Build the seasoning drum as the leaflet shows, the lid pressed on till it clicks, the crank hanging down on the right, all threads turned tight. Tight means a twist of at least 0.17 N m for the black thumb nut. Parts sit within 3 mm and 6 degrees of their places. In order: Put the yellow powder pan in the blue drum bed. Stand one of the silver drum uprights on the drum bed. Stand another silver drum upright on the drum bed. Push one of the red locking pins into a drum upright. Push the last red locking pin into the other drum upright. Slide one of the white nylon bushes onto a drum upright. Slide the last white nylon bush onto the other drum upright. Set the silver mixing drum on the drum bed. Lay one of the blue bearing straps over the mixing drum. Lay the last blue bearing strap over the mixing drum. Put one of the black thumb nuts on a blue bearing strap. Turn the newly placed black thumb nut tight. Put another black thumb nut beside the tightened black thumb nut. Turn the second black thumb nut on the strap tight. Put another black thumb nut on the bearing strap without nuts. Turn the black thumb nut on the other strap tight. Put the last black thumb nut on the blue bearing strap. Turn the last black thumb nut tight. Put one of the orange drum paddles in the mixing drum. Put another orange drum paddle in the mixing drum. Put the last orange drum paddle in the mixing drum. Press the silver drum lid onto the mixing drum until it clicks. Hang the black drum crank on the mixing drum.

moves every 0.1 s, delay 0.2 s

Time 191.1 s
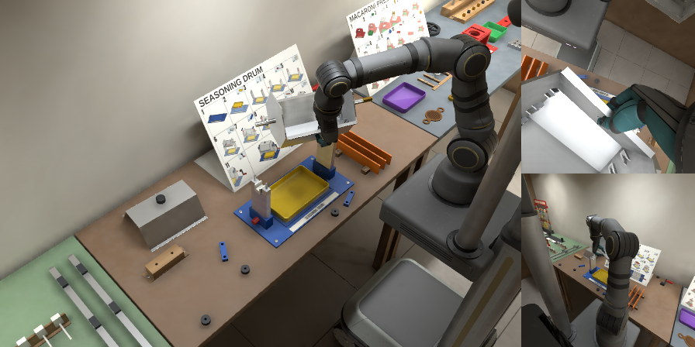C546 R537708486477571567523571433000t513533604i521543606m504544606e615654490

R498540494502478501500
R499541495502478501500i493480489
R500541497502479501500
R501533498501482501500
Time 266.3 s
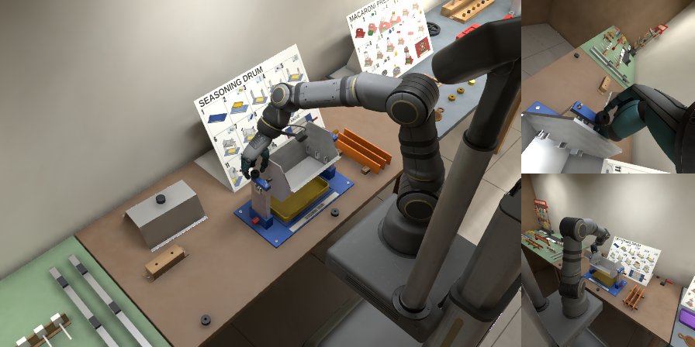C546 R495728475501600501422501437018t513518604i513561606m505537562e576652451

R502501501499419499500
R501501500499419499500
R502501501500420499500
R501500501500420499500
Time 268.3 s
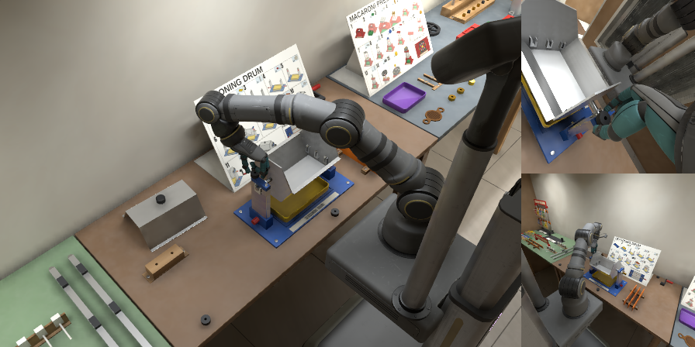C546 R495729475500600500589500455018t513518604i513561606m505537562e544674459

R501499500500502500500t500504500i500494500
R501499499500505500500t500505500
R501500500500514500500i500493500
R500500500500524500500t500504500i500493500
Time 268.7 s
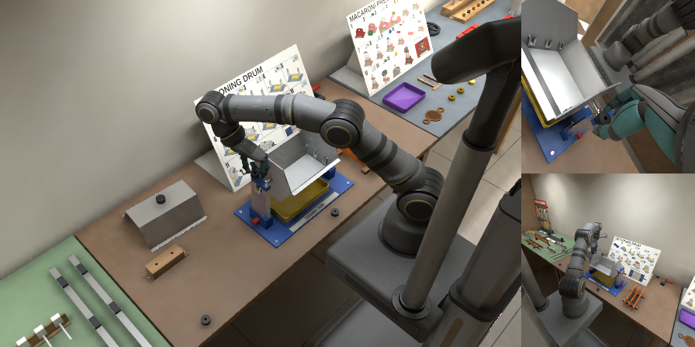C546 R496729475500600500589500454015t513520604i513558606m505537562e544674459

R500500501500542500500t500502500i500496499
R500500501500559500500t501507498i501492497m500500499
R501499501500571500500t501512496i501488495m500500497
R501499501500577500500t502513496i502487495
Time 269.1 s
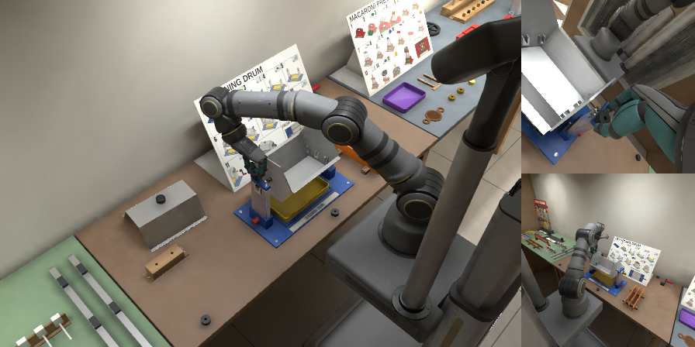C546 R496729474500600501573500431011t513522605i513554606m505537562e546674460

R500498501499580500500t502513497i502486496m500500497
R500498501499581501500i502487496m500500497
R500498501499581501500t502513496
R501499502500581501500m500500497
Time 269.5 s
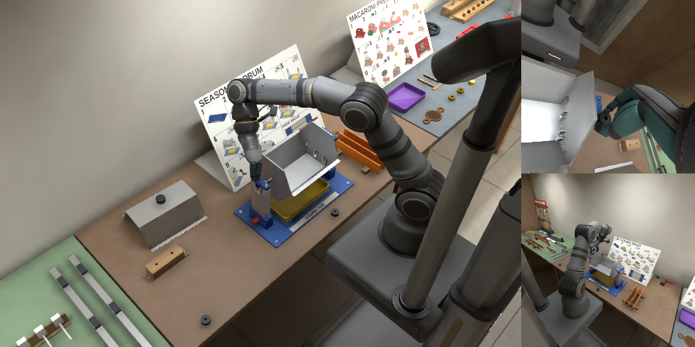C546 R496729474501600501502501400009t513524604i513553605m505537559e555665461

R501499502500580501500
R501499502500579501500
R501499502500574501500m500500498
R501499502500568501500
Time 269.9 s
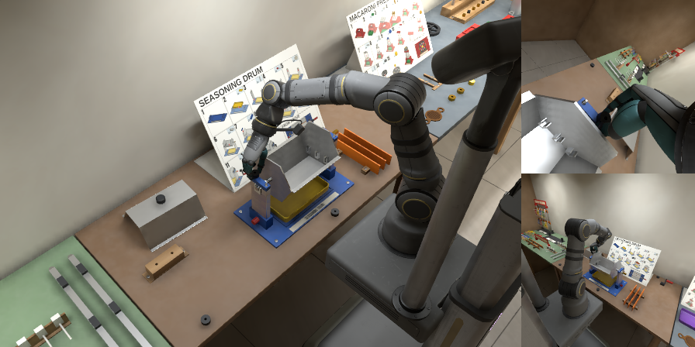C546 R495729474501600501426501433009t513524604i513553605m505537555e571655454

R501499501500561501500
R501499501500554501500m500501499
R500499500500549501500
R500499500501545501500
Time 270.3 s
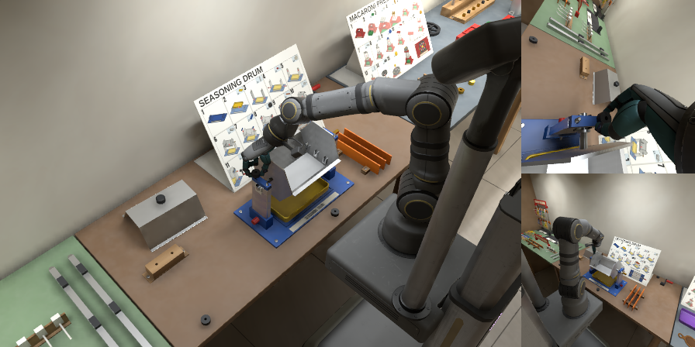C546 R496729475502600500400502499009t512524604i513554605m505537554e585650447

R499499500501545501500
R499499501501547501500
R499499502501549501500
R499499502502556500500
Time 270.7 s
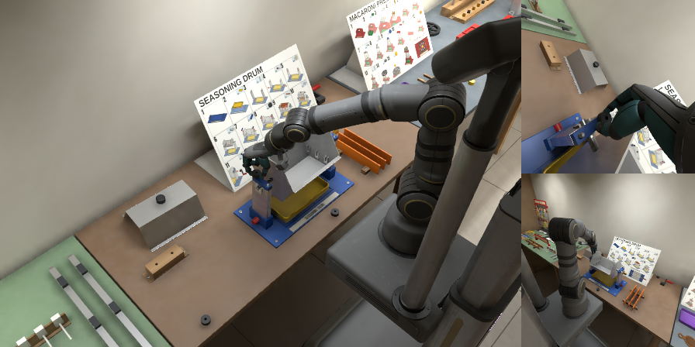C546 R496729474501600499411502546009t512524604i513554605m505538553e589650444

R499499502502564500500
R499499502502573500500
R499499502502578500500
R500499502502580499500
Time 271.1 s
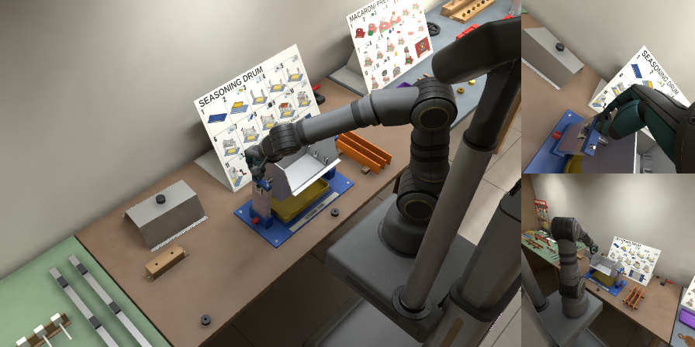C546 R496729474500600498452502588009t512524604i513554605m505538553e584650444

R500499501502580499500
R501499501501580498500
R501499500501580498500
R501499500500580498500
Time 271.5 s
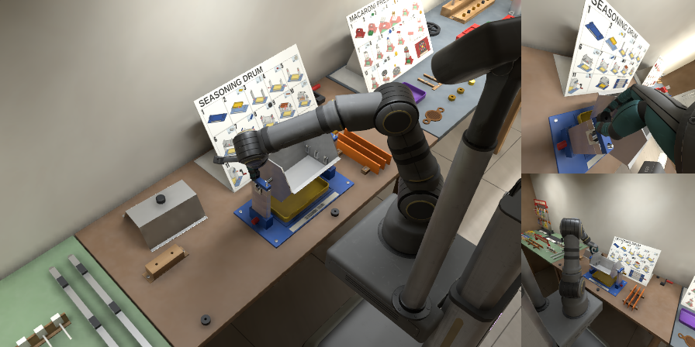C546 R495729475499600499533501594009t513524604i513554605m505538553e567655447

R501499500500580499500
R501499501500574499500
R501499501500563499500e476527512
R501499501500545499500
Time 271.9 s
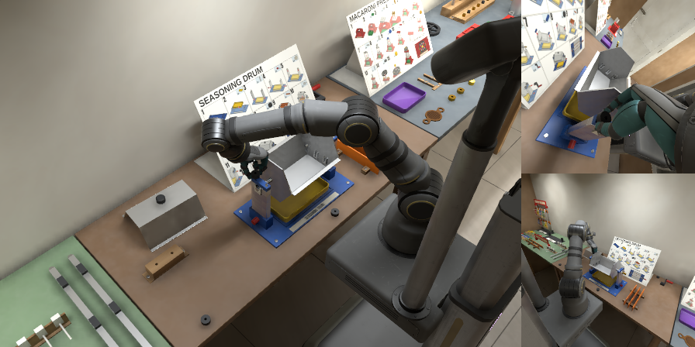C546 R495729474499600500593501537009t513524604i513554605m505538553e550666451

R501499500500527499500
hold
hold
R500499501
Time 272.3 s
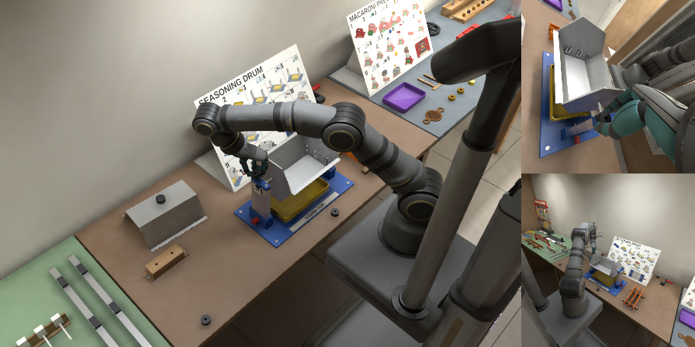C546 R496729474500600500599500489009t513524604i513554605m505538553e544673454

hold
hold
hold
R501498501500498500500t502510498i502489497
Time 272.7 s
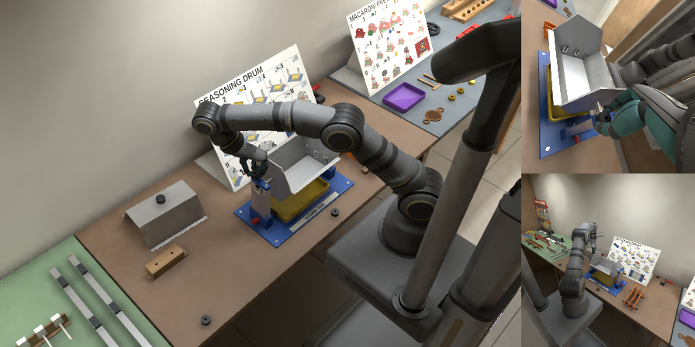C546 R495729474500600500599500487009t513524604i513554605m505538553e544674455

R501498501499494501500t501504499i501496499
R501498501499486501500t500499500i500501500
R501498500500475501500
R501498500500457500500t500499500i500502500
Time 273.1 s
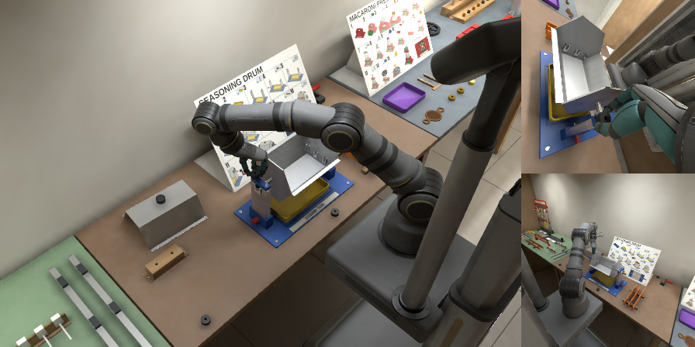C546 R495729475500600500600500490010t513523604i513554605m505538553e544674455

R501499500501441500500t500498500i500502500
R501499501500429500500t500496500i500504500
R501499501501423500500t499496500i500503500
R500498500501420500500t499498500m500500501
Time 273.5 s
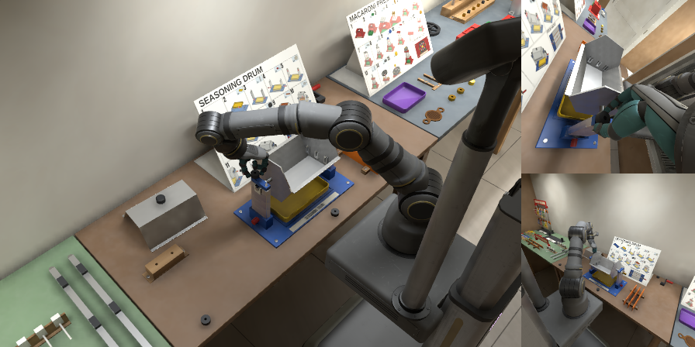C546 R495729475499600500594501534014t513521604i513557606m505538553e547669451

R501498501501420500500i500502500m500499502
R501499500501419500500t500501500
R501499500501420500500m500499504
R501499500501420500500t500500501m500500505
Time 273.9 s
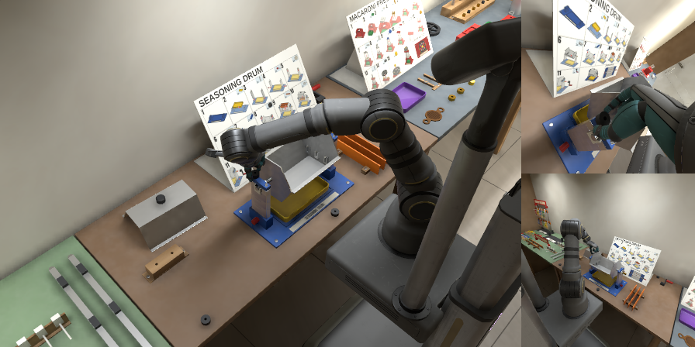C546 R495729475499600499538501592018t513518604i513560606m505537555e560659446

R501499500500421500500t500499500m500500505
R501499500500428501500m500500504
R501499501500437501500i500499500m500500502
R501499501500444502500m500500502
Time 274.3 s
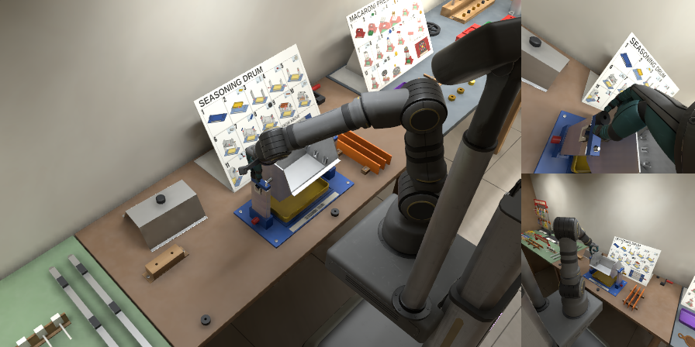C546 R495729474501600499456501590018t513518605i513561606m505537560e579651445

R500499502500450502500
R500498503500453502500
R499498504500456502500
R499498503501455501500
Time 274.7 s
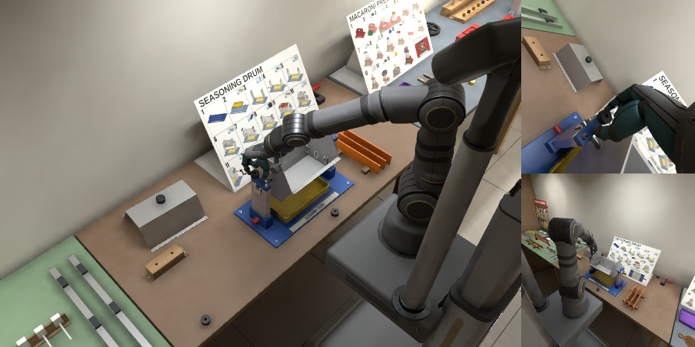C546 R496729474501600499413502549018t513518604i513561606m505536562e588650444

R499498502501451501500
R498498502500446501500
R498498501499439502500
R498498501499431502500
